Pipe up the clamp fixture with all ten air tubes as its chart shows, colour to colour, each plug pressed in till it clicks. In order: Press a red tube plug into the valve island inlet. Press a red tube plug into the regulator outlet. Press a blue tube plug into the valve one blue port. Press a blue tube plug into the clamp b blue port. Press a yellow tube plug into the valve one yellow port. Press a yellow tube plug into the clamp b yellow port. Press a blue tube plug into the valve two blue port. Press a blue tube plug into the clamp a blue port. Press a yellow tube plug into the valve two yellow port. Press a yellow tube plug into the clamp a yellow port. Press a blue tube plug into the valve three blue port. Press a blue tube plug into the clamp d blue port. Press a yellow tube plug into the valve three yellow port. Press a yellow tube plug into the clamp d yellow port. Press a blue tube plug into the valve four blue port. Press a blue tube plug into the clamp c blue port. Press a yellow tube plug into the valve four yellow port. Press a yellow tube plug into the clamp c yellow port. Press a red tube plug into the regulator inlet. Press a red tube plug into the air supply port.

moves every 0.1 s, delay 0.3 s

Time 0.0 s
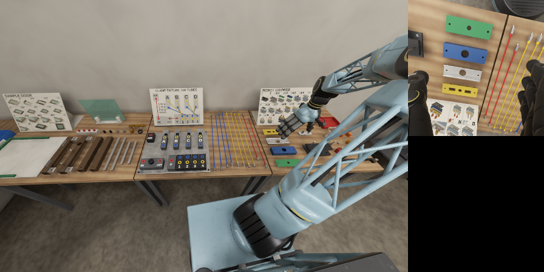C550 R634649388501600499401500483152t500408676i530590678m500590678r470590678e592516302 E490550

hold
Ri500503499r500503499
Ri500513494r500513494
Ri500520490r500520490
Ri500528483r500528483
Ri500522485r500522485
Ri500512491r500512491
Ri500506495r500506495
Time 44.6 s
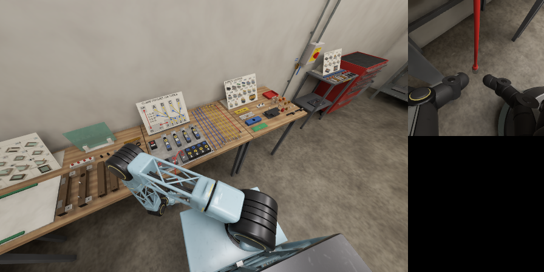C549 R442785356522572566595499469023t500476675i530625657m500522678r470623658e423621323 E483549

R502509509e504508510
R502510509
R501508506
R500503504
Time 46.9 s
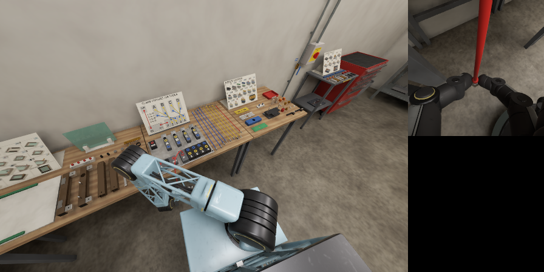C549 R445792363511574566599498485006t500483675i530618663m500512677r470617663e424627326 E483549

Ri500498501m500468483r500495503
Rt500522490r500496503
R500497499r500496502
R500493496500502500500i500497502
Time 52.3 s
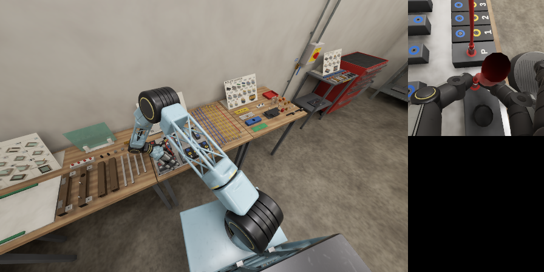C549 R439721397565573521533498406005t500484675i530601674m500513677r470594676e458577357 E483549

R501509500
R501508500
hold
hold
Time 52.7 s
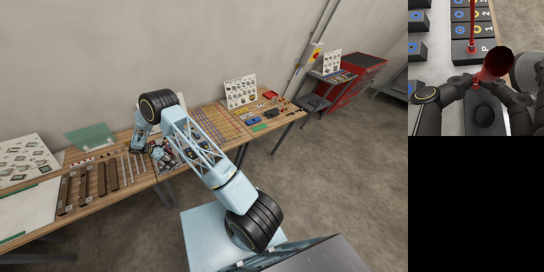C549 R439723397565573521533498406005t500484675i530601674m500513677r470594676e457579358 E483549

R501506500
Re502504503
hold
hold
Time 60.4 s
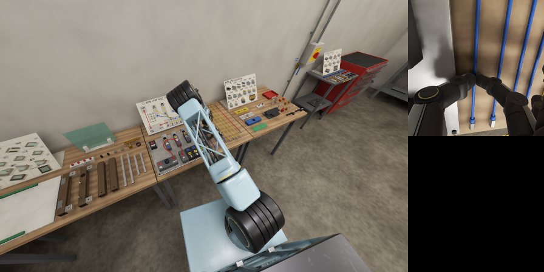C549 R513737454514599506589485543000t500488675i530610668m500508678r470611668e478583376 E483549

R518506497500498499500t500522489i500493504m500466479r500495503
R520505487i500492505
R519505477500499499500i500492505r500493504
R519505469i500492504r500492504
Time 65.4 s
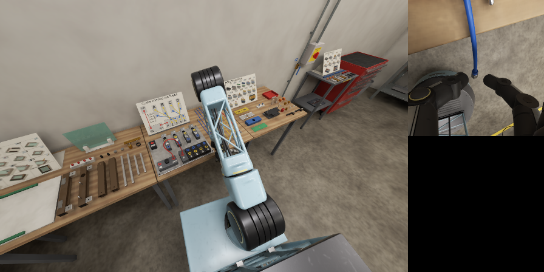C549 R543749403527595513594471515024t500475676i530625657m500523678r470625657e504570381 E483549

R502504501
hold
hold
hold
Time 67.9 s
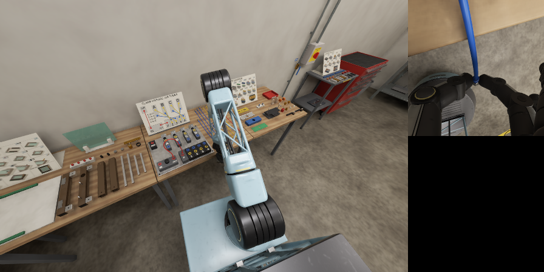C549 R545754404525596514595472516006t500484675i530605671m500513677r470605671e512573385 E483549

R504446498494488508500i500495502r500497501
R503442498494487508500
R503439498494487507500
R503437498494487507500i500498501
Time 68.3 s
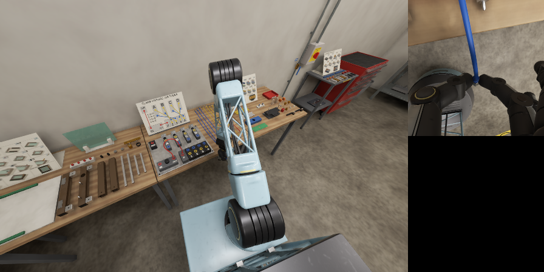C549 R546740403518598513594479526006t500484675i530600674m500513677r470597675e519559379 E483549

R503436497496488507500
R504436497498489507500
R503437497500490507500
R503438497502491506500
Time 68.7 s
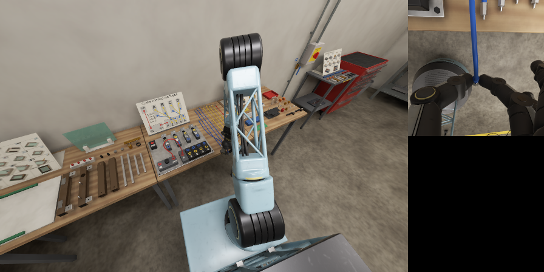C549 R546715402506600507589492545006t500484675i530596676m500513677r470595676e526538362 E483549

R502440497504492505500
R502440497505493506500
R502439497506494506500
R503437497506494506500
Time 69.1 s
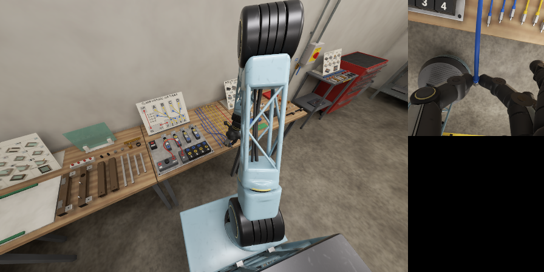C549 R547689401496600508582499558006t500484675i530595676m500513677r470595676e533520340 E483549

R503434496507493507500
R502432496507491508500
R501439495507488509500
R497451494507484509500
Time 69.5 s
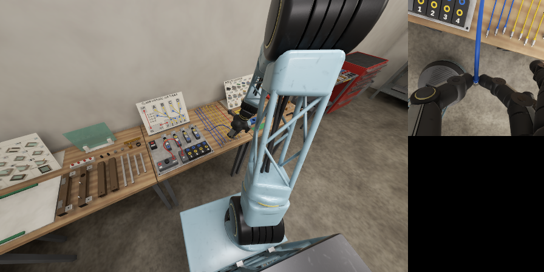C549 R548663399487598516576499565006t500484675i530595676m500513677r470595676e539508315 E483549

R493469492506479509500
R490485491505474510500
R487501490504470511500
R485512490503467511500
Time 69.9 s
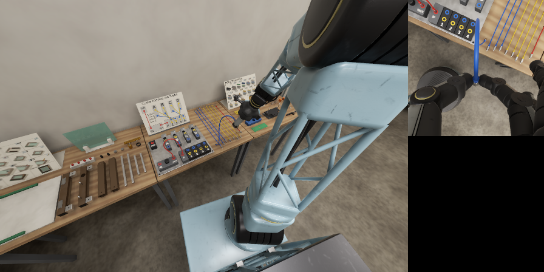C549 R548638397473593523564499577006t500484675i530595676m500513677r470595676e541503293 E483549

R483518489502465511500
R482519489501465511500
R482519489499465511500e505516552
R481520489498465511500
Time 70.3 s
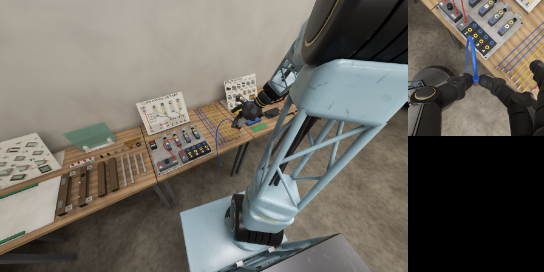C549 R542636392453587513527500596006t500484675i530595676m500513677r470595676e543504298 E483549

R478523491497468510500
R477528492496472508500
R474536493496477506500
R471544496497484505500
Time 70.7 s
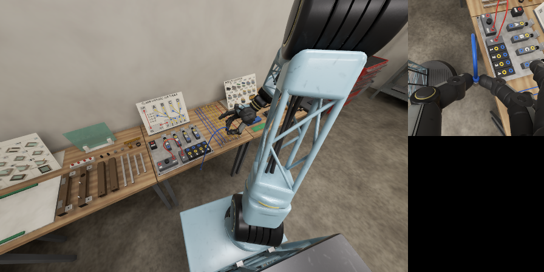C549 R534643387440579486476500597006t500484675i530595676m500513677r470595676e545510318 E483549

R467553498498492503500
R465560501
R463563504500503501500
R463561508501507500500e492533541
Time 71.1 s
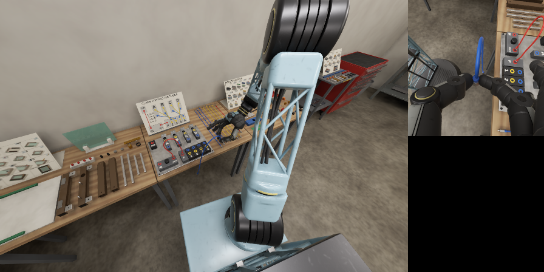C549 R524658383442572461445500583006t500484675i530595676m500513677r470595676e545520339 E483549

R465553514501513499500e492529534
R465544520501518499500e495525527
R465533528501523499500
R466523535501528499500
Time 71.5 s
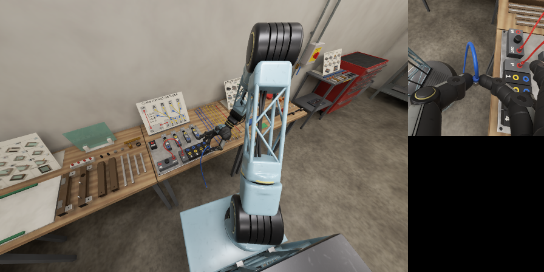C549 R508684385440570461446501584006t500484675i530595676m500513677r470595676e543534358 E483549

R467515539501530499500
R468513539501530499500
R468513536501527499500
R469514530501523499500e492509507
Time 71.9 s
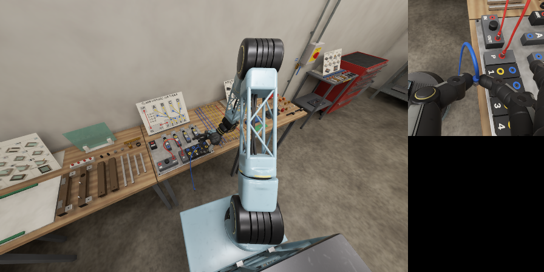C549 R493699397432571479473502596006t500484675i530595676m500513677r470595676e541543368 E483549

R471515522501516499500
R473516515501510499500
R476515509501506500500
R482512506
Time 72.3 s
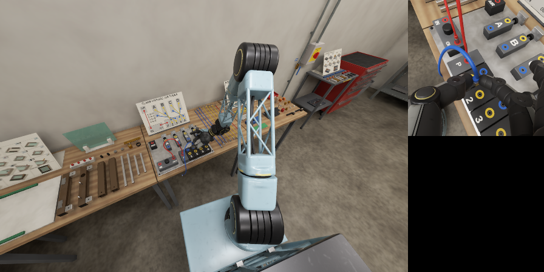C549 R479705412430572505509502600006t500484675i530595676m500513677r470595676e539547371 E483549

R487509503
R492506502
R496503501
hold
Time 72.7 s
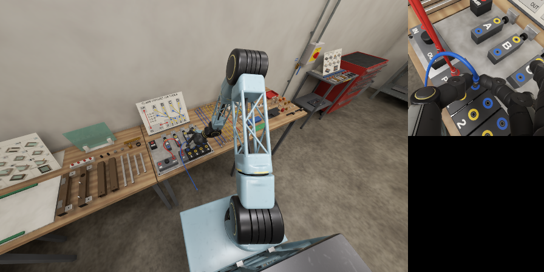C549 R469712417431572511518502598006t500484675i530595676m500513677r470595676e535553376 E483549

hold
hold
hold
hold
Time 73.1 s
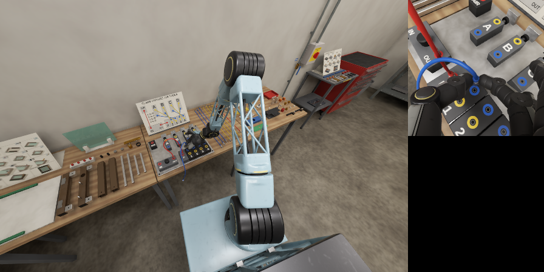C549 R466713417432572512518501598006t500484675i530595676m500513677r470595676e533555377 E483549

hold
hold
hold
hold
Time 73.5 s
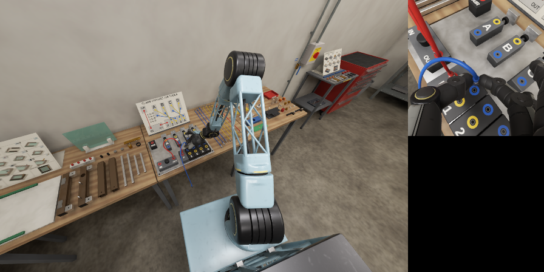C549 R466713417432572512518501598006t500484675i530595676m500513677r470595676e533555377 E483549

hold
hold
hold
hold
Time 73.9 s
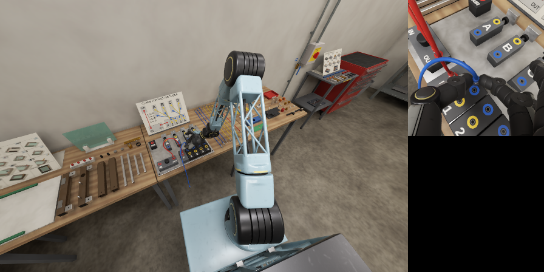C549 R466713417432572512518501598006t500484675i530595676m500513677r470595676e533555377 E483549

hold
hold
hold
hold
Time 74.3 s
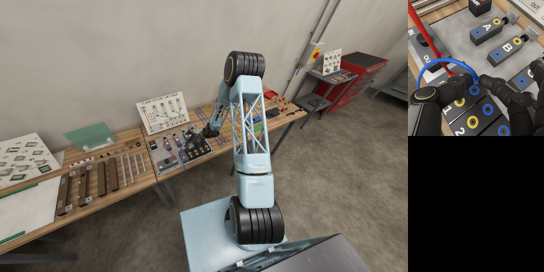C549 R466713417432572512518501598006t500484675i530595676m500513677r470595676e533555377 E483549

hold
hold
hold
hold
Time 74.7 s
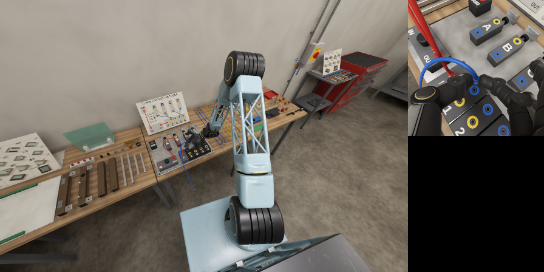C549 R466713417432572512518501598006t500484675i530595676m500513677r470595676e533555377 E483549

hold
hold
hold
hold
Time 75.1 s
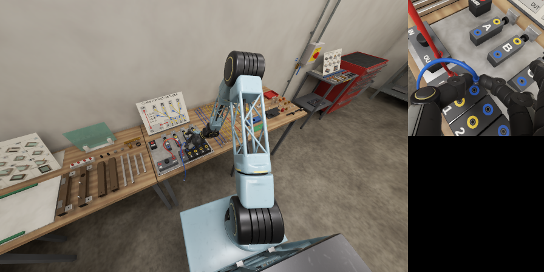C549 R466713417432572512518501598006t500484675i530595676m500513677r470595676e533555377 E483549

hold
hold
hold
hold
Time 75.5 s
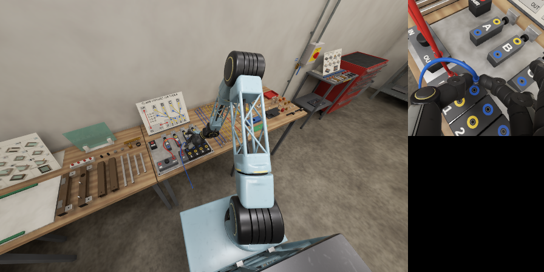C549 R466713417432572512518501598006t500484675i530595676m500513677r470595676e533555377 E483549

hold
hold
hold
hold
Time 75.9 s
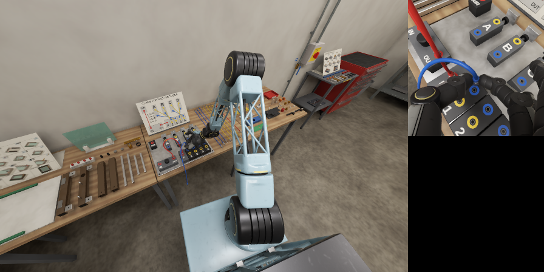C549 R466713417432572512518501598006t500484675i530595676m500513677r470595676e533555377 E483549

hold
hold
hold
hold
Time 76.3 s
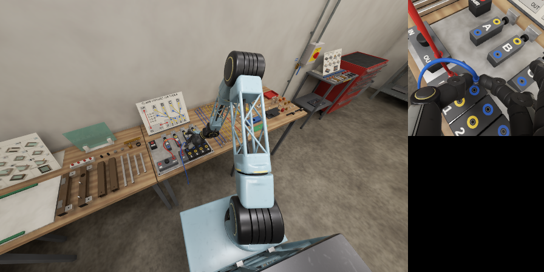C549 R466713417432572512518501598006t500484675i530595676m500513677r470595676e533555377 E483549

hold
hold
R501503500
R503507499
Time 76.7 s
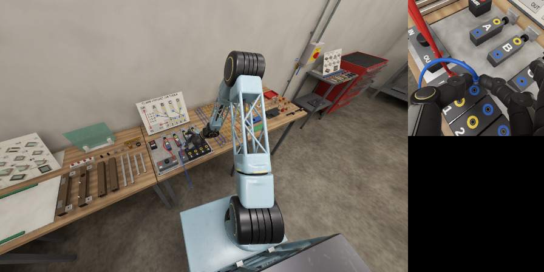C549 R466713417432572512518501598006t500484675i530595676m500513677r470595676e533555377 E483549

R505512499
R505514499499500501500
R504514499
R502512499
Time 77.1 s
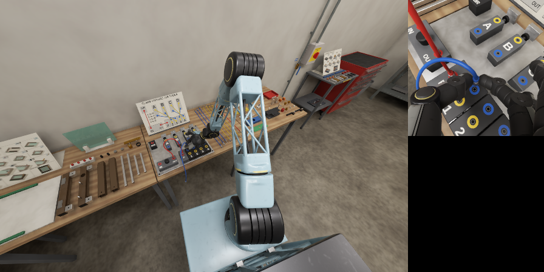C549 R467715417432572512518501598006t500484675i530595676m500513677r470595676e534556378 E483549

R501510499
R500509499
R500509500
R500509500
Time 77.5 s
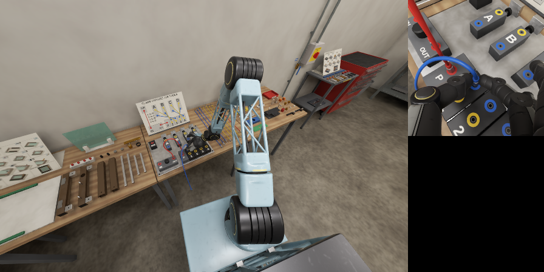C549 R469720417431571511518502598006t500484675i530595676m500513677r470595676e535561381 E483549

R500509500
R500508500
R500506500
hold
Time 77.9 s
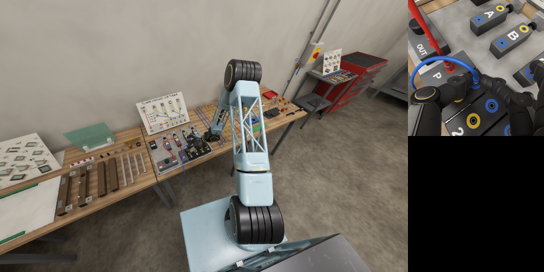C549 R469723417431571511518502598006t500484675i530595676m500513677r470595676e535563383 E483549

hold
hold
hold
hold
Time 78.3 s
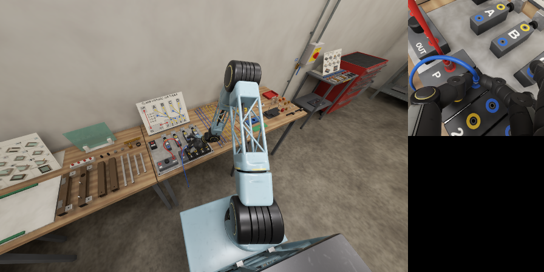C549 R469724417431571511518502598006t500484675i530595676m500513677r470595676e535564384 E483549

hold
hold
hold
hold
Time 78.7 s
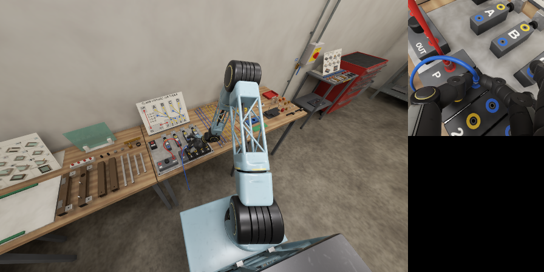C549 R469724417431571511518502598006t500484675i530595676m500513677r470595676e535564384 E483549

hold
hold
hold
hold
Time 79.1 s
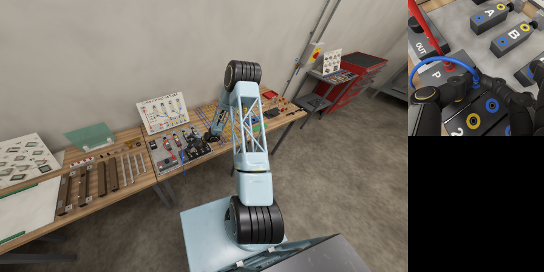C549 R469724417431571511518502598006t500484675i530595676m500513677r470595676e535564384 E483549

hold
hold
hold
hold
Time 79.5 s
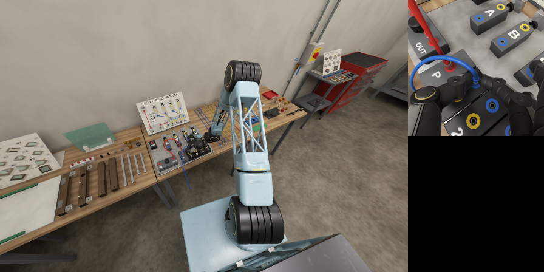C549 R469724417431571511518502598006t500484675i530595676m500513677r470595676e535564383 E483549

hold
hold
hold
hold
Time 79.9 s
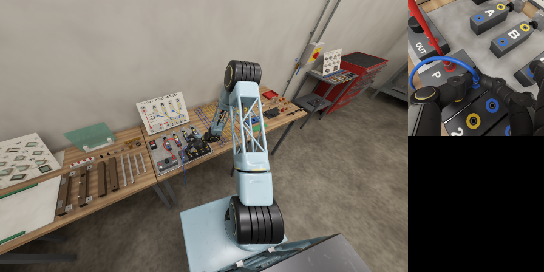C549 R469724417431571511518502598006t500484675i530595676m500513677r470595676e535564383 E483549

hold
hold
hold
hold
